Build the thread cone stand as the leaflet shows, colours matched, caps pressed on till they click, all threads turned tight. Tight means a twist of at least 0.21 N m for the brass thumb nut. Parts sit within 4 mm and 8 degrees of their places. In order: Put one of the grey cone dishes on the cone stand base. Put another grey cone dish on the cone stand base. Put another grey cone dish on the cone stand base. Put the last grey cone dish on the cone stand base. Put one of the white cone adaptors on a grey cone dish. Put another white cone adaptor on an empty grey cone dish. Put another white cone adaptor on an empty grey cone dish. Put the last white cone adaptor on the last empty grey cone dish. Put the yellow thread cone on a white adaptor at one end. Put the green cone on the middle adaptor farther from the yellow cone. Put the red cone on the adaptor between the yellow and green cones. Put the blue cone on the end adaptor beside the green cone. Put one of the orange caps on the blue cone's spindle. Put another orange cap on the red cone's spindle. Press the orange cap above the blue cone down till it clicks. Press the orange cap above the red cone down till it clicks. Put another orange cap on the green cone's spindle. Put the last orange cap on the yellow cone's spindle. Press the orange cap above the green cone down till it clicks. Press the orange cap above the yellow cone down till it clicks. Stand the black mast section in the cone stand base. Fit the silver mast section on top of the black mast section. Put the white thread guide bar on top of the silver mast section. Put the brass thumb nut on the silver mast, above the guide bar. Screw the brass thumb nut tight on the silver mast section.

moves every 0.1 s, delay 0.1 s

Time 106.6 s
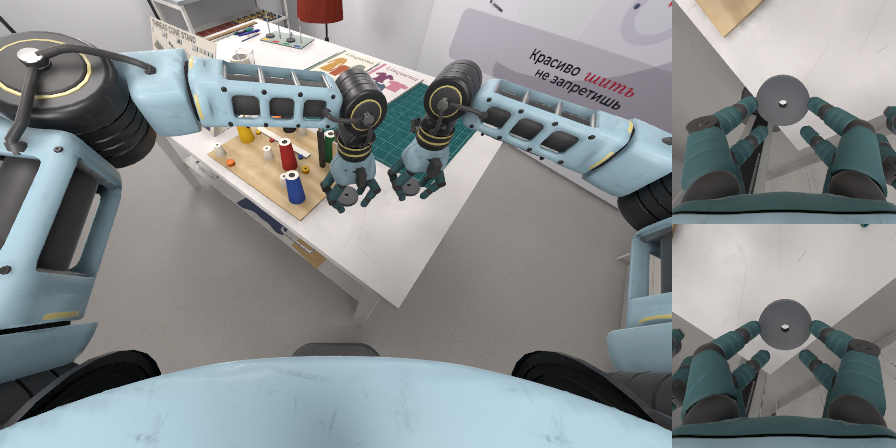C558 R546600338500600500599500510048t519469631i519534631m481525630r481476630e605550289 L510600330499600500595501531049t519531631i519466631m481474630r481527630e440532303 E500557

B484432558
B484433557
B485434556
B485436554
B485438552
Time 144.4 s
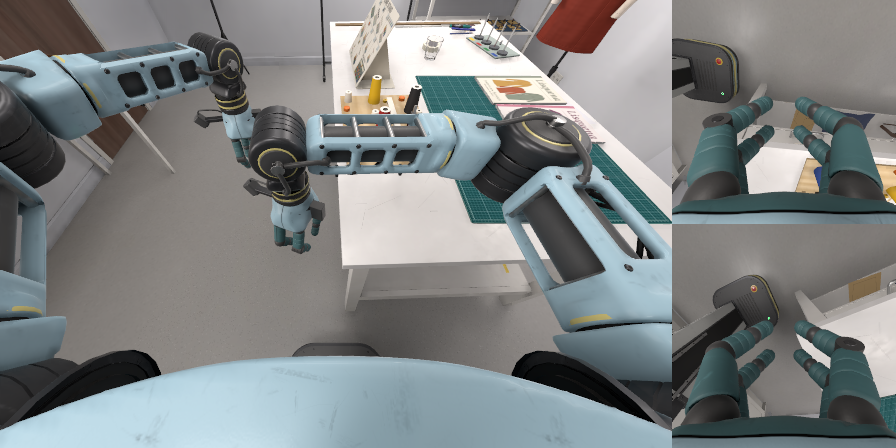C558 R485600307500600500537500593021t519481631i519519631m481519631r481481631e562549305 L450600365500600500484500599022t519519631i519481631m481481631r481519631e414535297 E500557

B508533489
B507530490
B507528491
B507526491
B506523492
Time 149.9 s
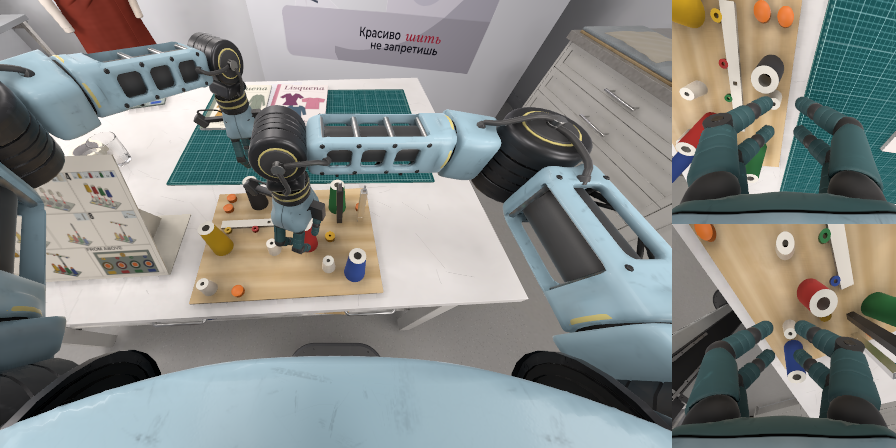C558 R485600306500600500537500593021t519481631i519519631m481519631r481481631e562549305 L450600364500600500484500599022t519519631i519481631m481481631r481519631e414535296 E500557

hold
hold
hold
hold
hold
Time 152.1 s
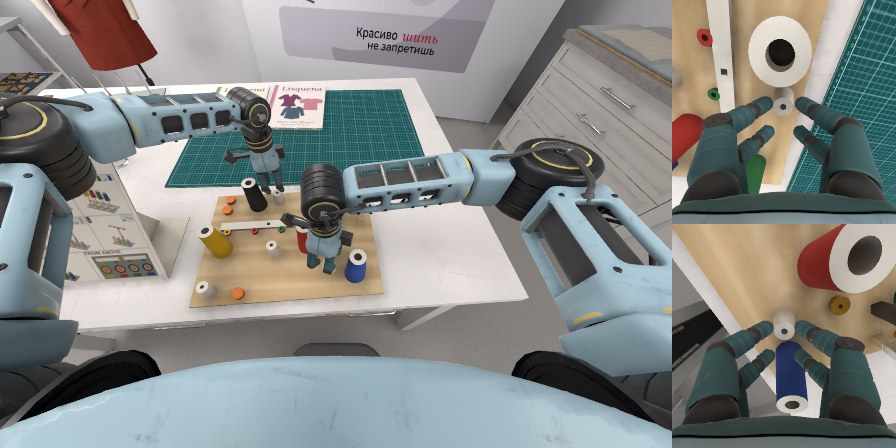C558 R497620304500600500532500595021t519481631i519519631m481519631r481481631e573558304 L458620360500600500478500597022t519519631i519481631m481481631r481519631e416542299 E500557

hold
hold
R502507500 L502507499
R503515500501499501500 L502515498
R503523500 L502522498
R502526499 L501525498
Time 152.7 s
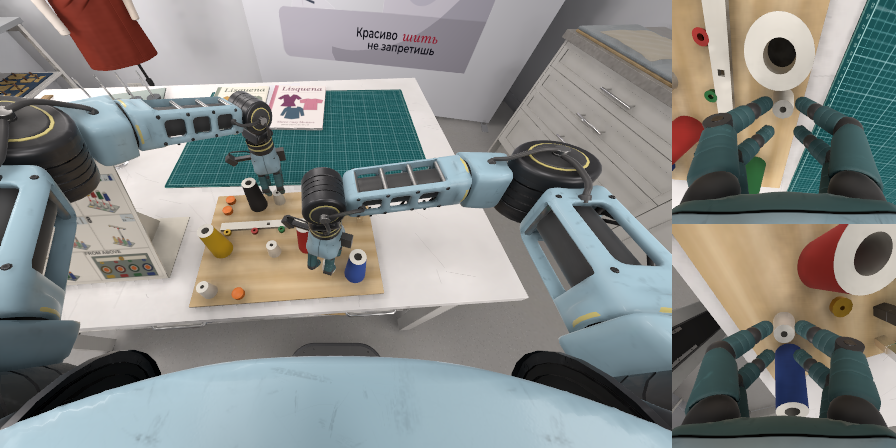C558 R497623304500600500532500595021t519481631i519519631m481519631r481481631e573559304 L458623360500600500478500598022t519519631i519481631m481481631r481519631e417543300 E500557

R501522499500500500500 L501521498
R501516499 L500516498
R501509499 L500508498
L500504499
hold
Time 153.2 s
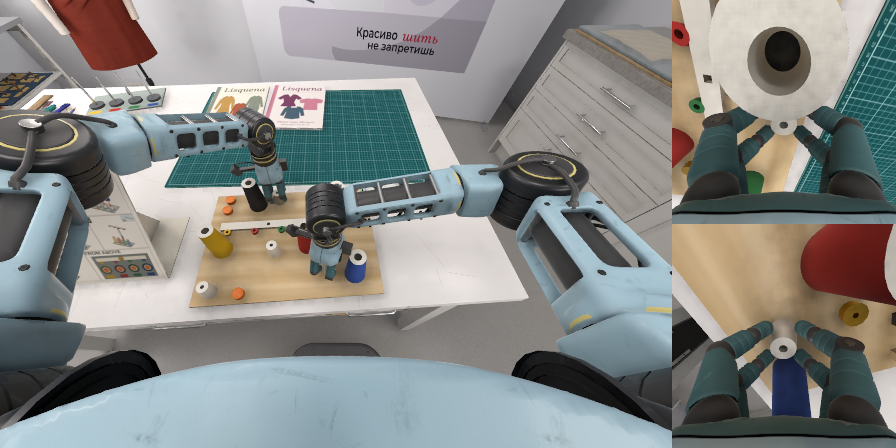C558 R498631304500600500532500595021t519481631i519519631m481519631r481481631e573563303 L458631359500600500478500597022t519519631i519481631m481481631r481519631e418547300 E500557

Rt500505500i500495500m500495500r500505500 Lt500495500i500505500m500505500r500495500
hold
Rt500505500i500495500m500495500r500505500 Lt500495500i500505500m500505500r500495500
Rt500505500i500495500m500495500r500505500 Lt500495500i500505500m500505500r500495500
Rt500505500i500495500m500495500r500505500 Lt500495500i500505500m500505500r500495500
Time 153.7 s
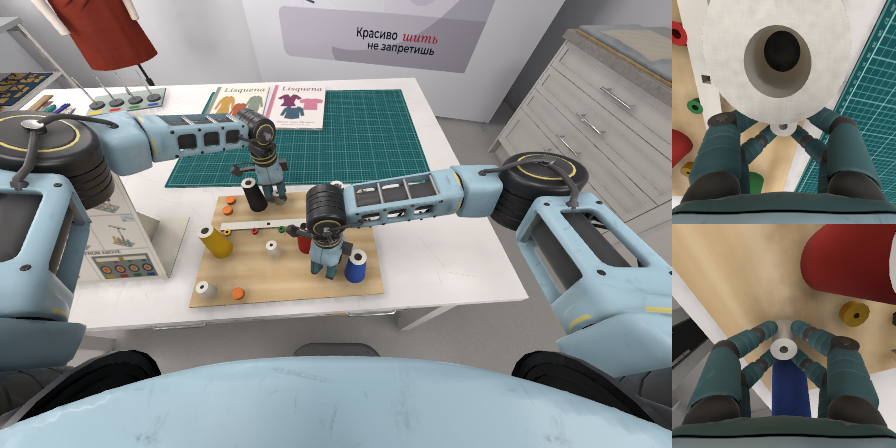C558 R498631304500600500532500595010t519487631i519514631m481514631r481487631e573563303 L458631360500600500478500597011t519513631i519486631m481486631r481514631e418548300 E500557

Rt500505500i500495500m500495500r500505500 Lt500495500i500505500m500505500r500495500
Rt500505500i500494500m500499500r500501500 Lt500495500i500505500m500505500r500495500
Rt500506499i500494499 Lt500499500i500501500m500501500r500499500
R500500499t500505499i500493499m500501499 Lt500497498i500506497m500506497r500495497
Rt500503498i500494497m500493497r500507497 Lt500495497i500509496m500509496r500491496
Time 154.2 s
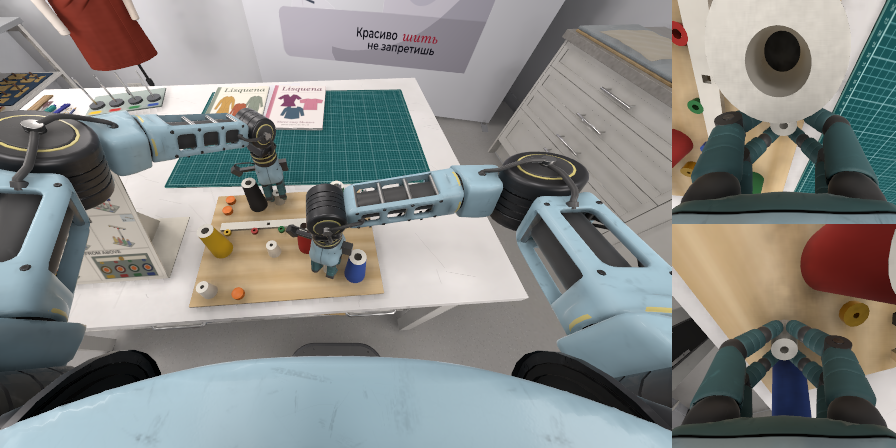C558 R498631305500600500532500595001t519492632i519510632m481512632r481488632e573563303 L458631360500600500478500597004t519510632i519489632m481489632r481511632e418548300 E500557

Rt500505497i500491495m500489496r500511496 Lm500509496r500492496
Li500507497
Ri500492496
Rm500492497
hold
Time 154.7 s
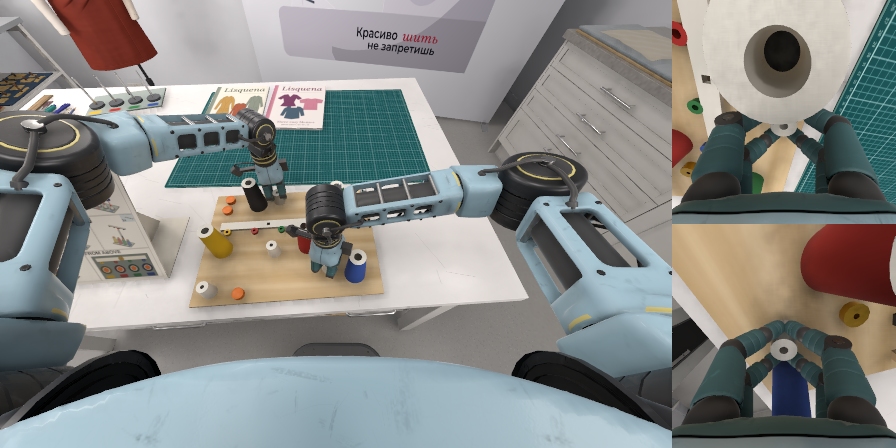C558 R498631304500600500532500595000t519494630i519508631m481509630r481491631e573563303 L458631360500600500478500598001t519508630i519491631m481491631r481509630e418548300 E500557

hold
R501491499 L501489498
R501480499 L501476498
R501463499 L501455499
R501449499 L501438499
R506438502 L501425499e497466493
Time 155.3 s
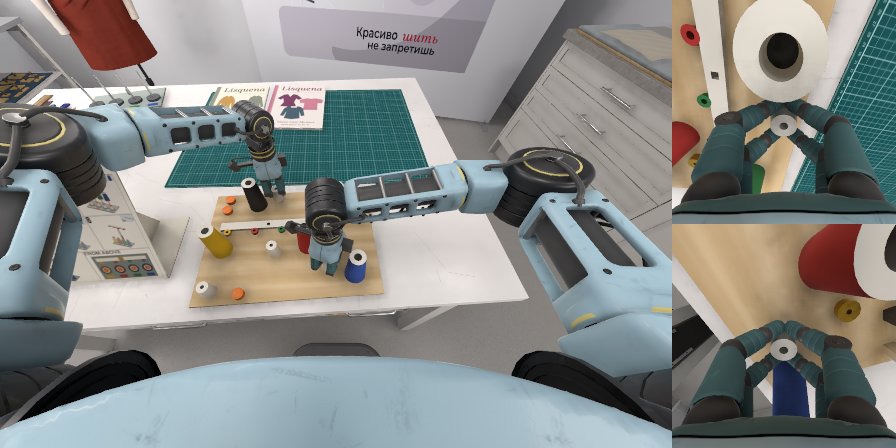C558 R498626304500600500532500595000t519494630i519508631m481508630r481491631e574561303 L458625359500600500478500598001t519508630i519491631m481491631r481509630e417544299 E500557

R514434507500503500500 L503419497
R527441515500517500500 L511419491499504500500
R540454522500533500500 L523426484499510500500
R552471529499546500500 L541444473499526501500
R561483535499551500500 L556464464500542501500
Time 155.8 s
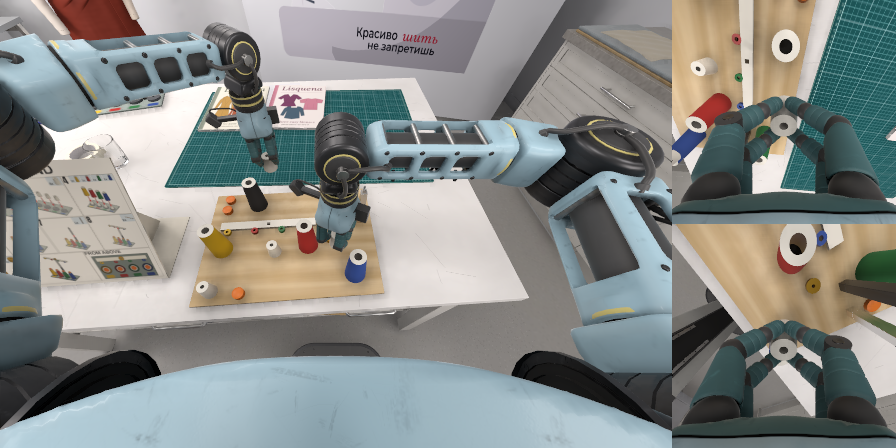C558 R505601309499600501546500589000t519494630i519508631m481508630r481491631e582550302 L461593358500600500482500598001t519508630i519491631m481491631r481509630e416530296 E500557

R565491538499552500500 L567482456500551501500
R567494538500552499500 L571493453499553500500
R565495537500551499500 L572498452499552500500e533495509
R562495536500549499500 L571501452499552499500
R553496531500541499500 L568509454499550499500
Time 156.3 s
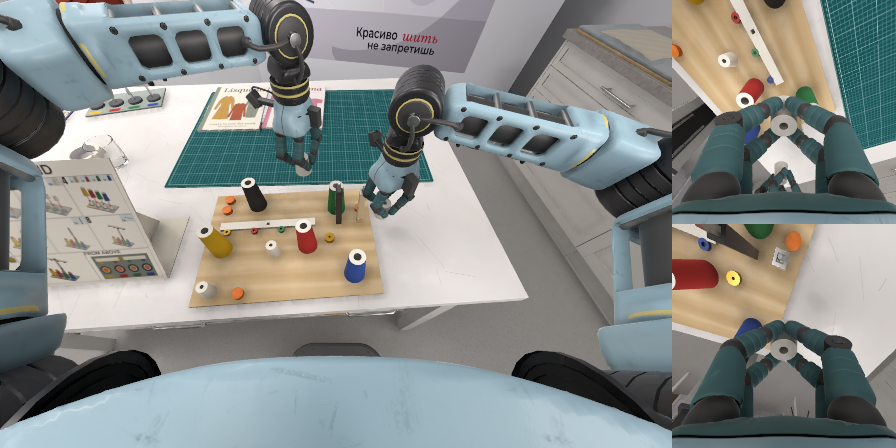C558 R531596324499600500594501534000t519494630i519508631m481508630r481491631e600548293 L487583341499600501546500589001t519508630i519491631m481491631r481509630e424525298 E500557

R541497523501532499500 L561519459499545499500
R524498514501519499500 L543529471499531499500
R511499506 L523534483500517499500
R502499501500503499500 L507527493
hold
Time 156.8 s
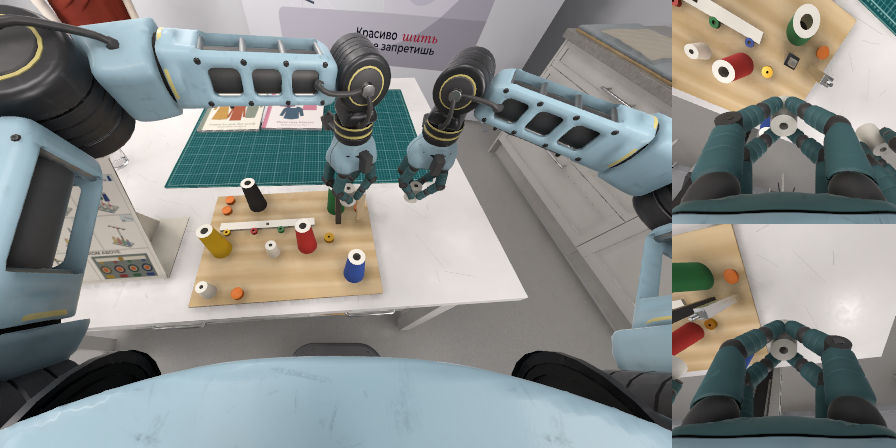C558 R546595334499600500600501492000t519494630i519508631m481508630r481491631e607548287 L509591327499600500586501550001t519508630i519491631m481491631r481509630e437528301 E500557

R498499499
hold
hold
hold
hold
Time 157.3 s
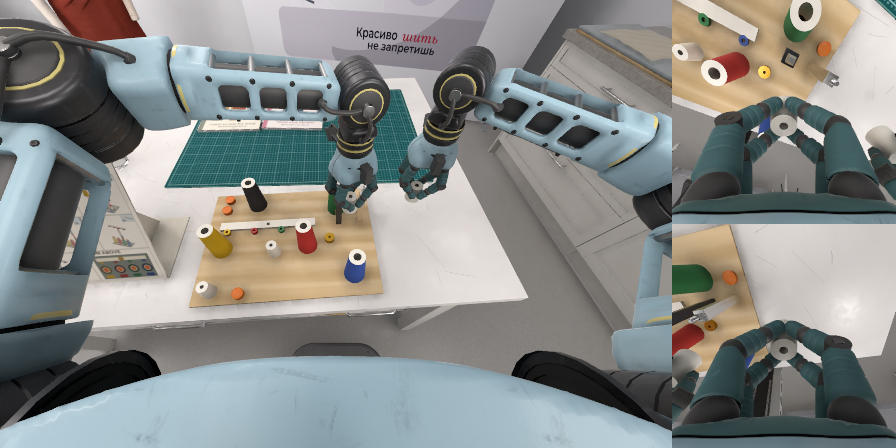C558 R547595334500600500600500491000t519494630i519508631m481508630r481491631e607548287 L510595326500600500587500549001t519508630i519491631m481491631r481509630e437530302 E500557

R498499499
R497499499 L498500499
hold
hold
hold
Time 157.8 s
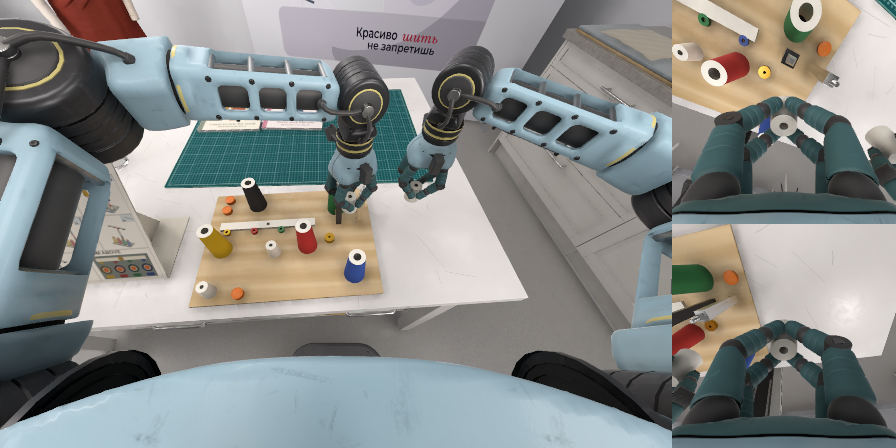C558 R546595334500600500600500491000t519494630i519508631m481508630r481491631e607548288 L509595326500600500587500549001t519508630i519491631m481491631r481509630e437530302 E500557

hold
B499497502
B497492507
B494485512
B491479517
Lt499497499i501507497r501494498 B489472522
B487467527
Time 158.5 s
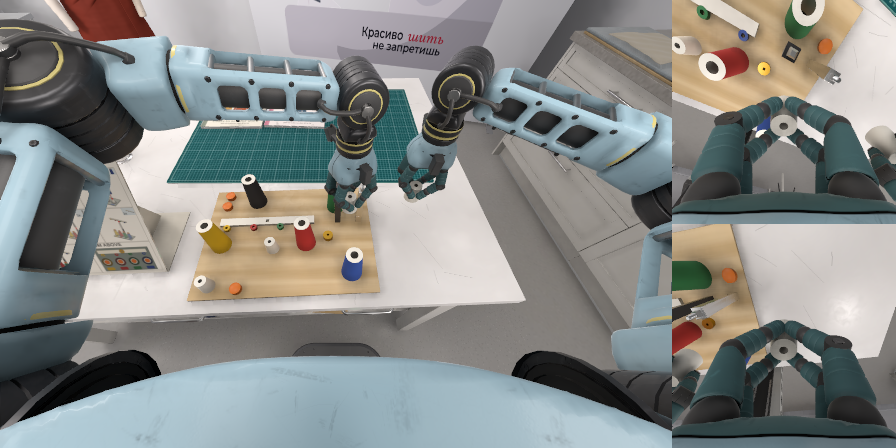C558 R547595334500600500600500491000t519494630i519508631m481508630r481491631e608548287 L510595326500600500587500549001t519508630i519491631m481491631r481509630e438530301 E500557

B486462531
B484457535
B482452538
B480447542
B479443545
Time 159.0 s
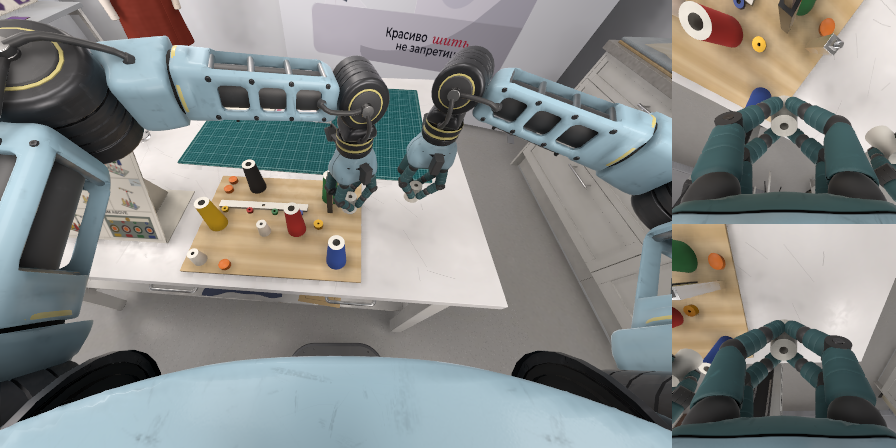C558 R546595334500600500600500491000t519494630i519508631m481508630r481491631e607548287 L510595326500600500587500549001t518509631i519491631m481491631r481510631e438530302 E500557

B479440548
B478438550
B477435552
B476433554
B476432555
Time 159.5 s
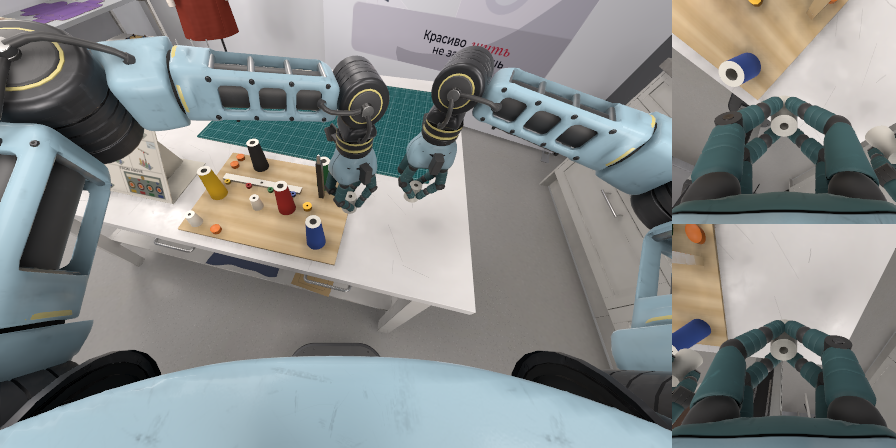C558 R546595334500600500600500491000t519494630i519508631m481508630r481491631e607548288 L510595326500600500587500549001t518509631i519491631m481491631r481510631e438530302 E500557

B476431555
B475431555
B476432554
B476434553
B477435552
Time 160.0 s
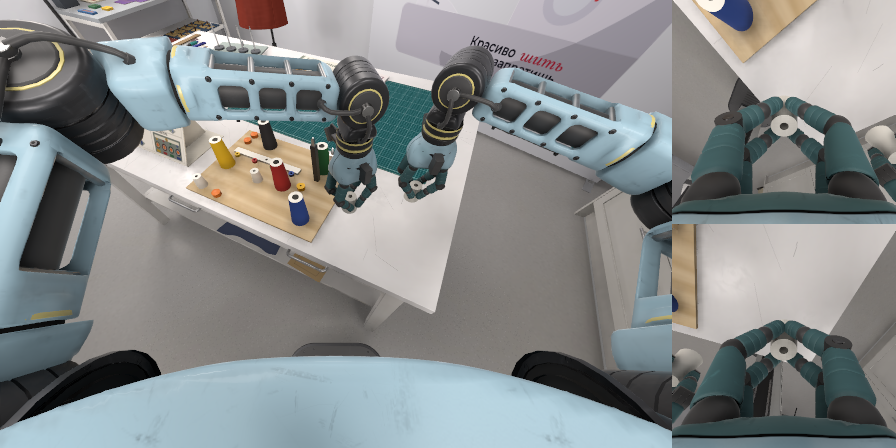C558 R546595334500600500600500491000t519494630i519508631m481508630r481491631e606548288 L509595327500600500587500549001t518509631i519491631m481491631r481510631e437530302 E500557

B477437550
B479440548
B480444545
B481448542
B482452538
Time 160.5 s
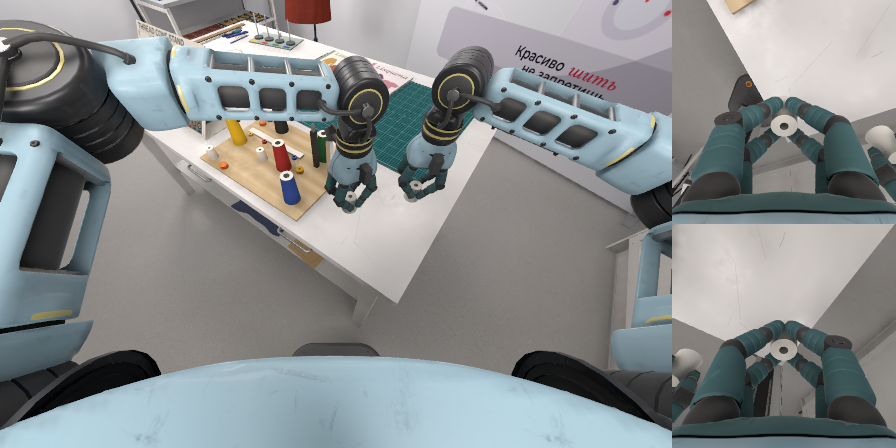C558 R546595334500600500600500491000t519494630i519508631m481508630r481491631e608548289 L509595327500600500587500549001t518509631i519491631m481491631r481510631e438530300 E500557

B484457535
B486462531
B487468526
B489474521
B492480517
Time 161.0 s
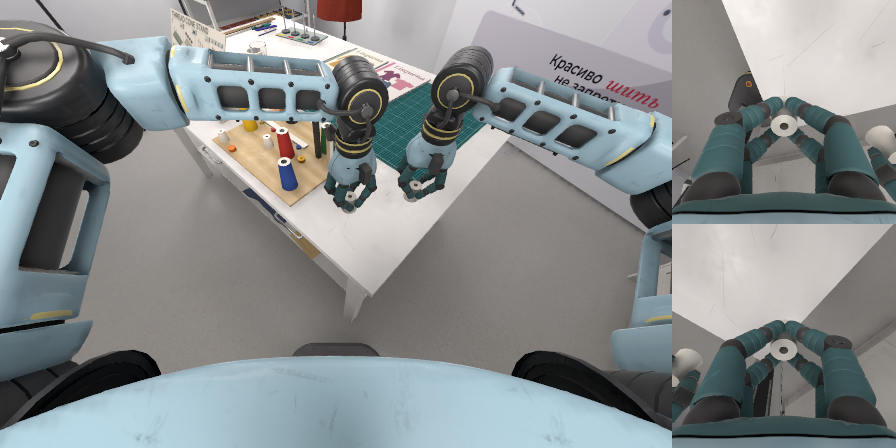C558 R546595334500600500600500491000t519494630i519508631m481508630r481491631e606548288 L509595327500600500587500549001t518509631i519491631m481491631r481510631e437530302 E500557

B495485512
B497491507
hold
B500498501
B501495502
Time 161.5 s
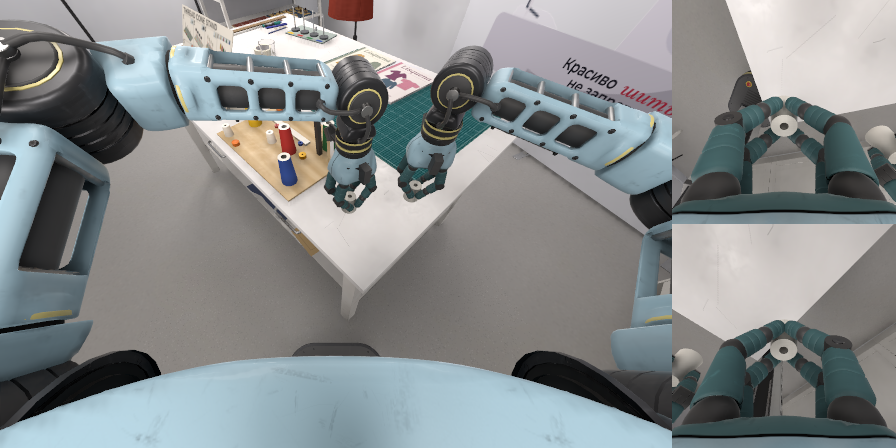C558 R546595334500600500600500491000t519494630i519508631m481508630r481491631e606548288 L509595327500600500587500549001t518509631i519491631m481491631r481510631e436530302 E500557

B501491504
B501488505
B502485506
B502482508
B503479509
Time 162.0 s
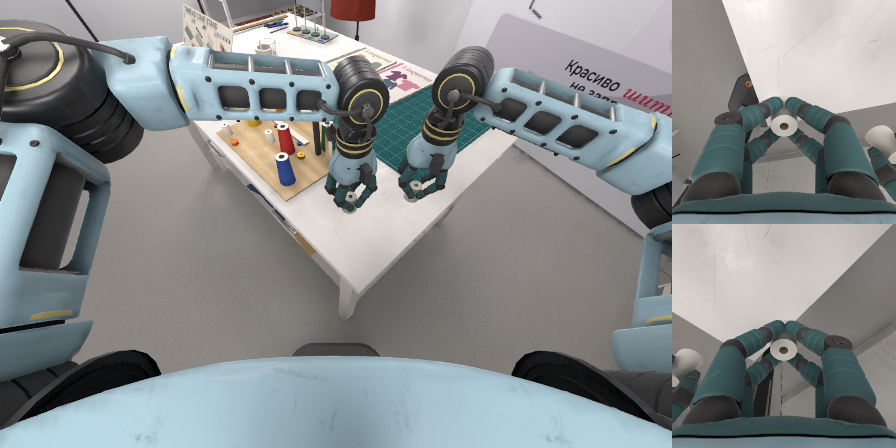C558 R546595334500600500600500491000t519494630i519508631m481508630r481491631e607548288 L510595326500600500587500549001t518509631i519491631m481491631r481510631e438530302 E500557

B503476510
B504473511
B504470513
B504467514
B505465515
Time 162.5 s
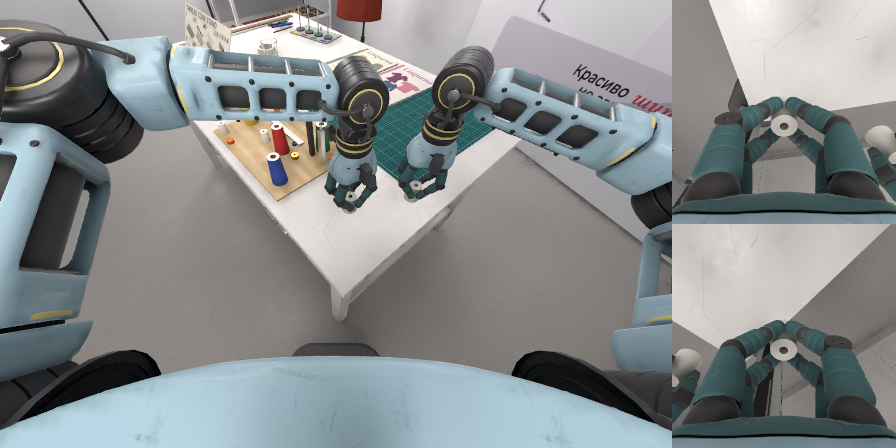C558 R546595334500600500600500491000t519494630i519508631m481508630r481491631e607548288 L510595326500600500587500549001t518509631i519491631m481491631r481510631e438530302 E500557

B505462516
B506459517
B506457519
B507454520
B507452520
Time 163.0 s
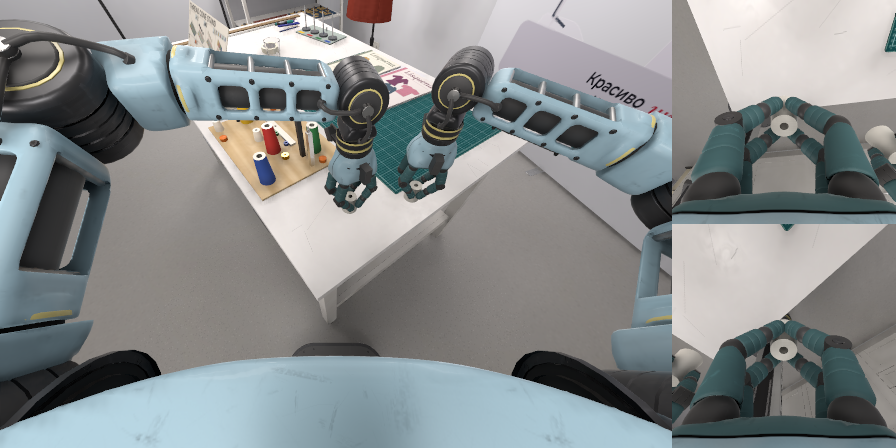C558 R546595334500600500600500491000t519494630i519508631m481508630r481491631e607548288 L510595326500600500587500549001t518509631i519491631m481491631r481510631e438530302 E500557

B507449521
B507448522
B508445524
B509443524
B509441525
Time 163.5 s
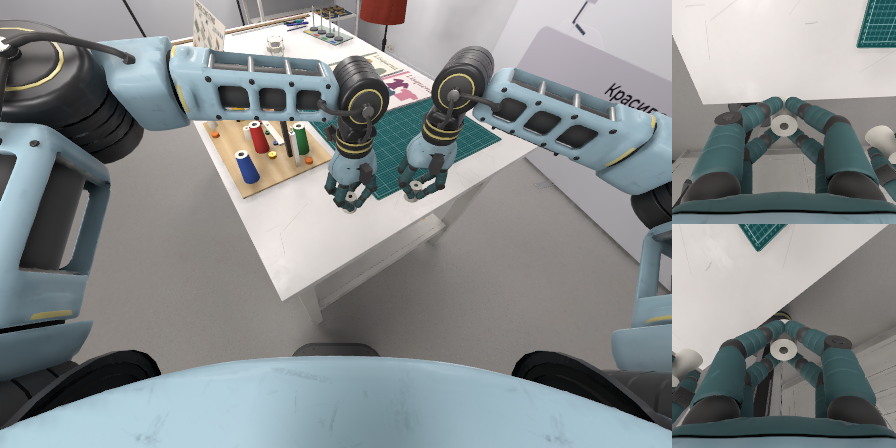C558 R546595334500600500600500491000t519494630i519508631m481508630r481491631e607548288 L510595326500600500587500549001t518509631i519491631m481491631r481510631e438530302 E500557

B509440525
B509439526
B509437527
B510435528
B510434528
